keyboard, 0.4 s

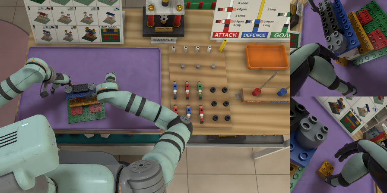R -141 1092 451, -1 100 0, 4 0 100, 44, tips 13 11 104, 20 67 105, 5 68 105. L -348 1084 434, -27 95 -15, -83 -31 -46, 48, tips 13 3 105, 13 -80 106, 5 -36 62. Base. Camera 1949, 0 94 35, 100 0 0

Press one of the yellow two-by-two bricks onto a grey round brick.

L> a1 f15
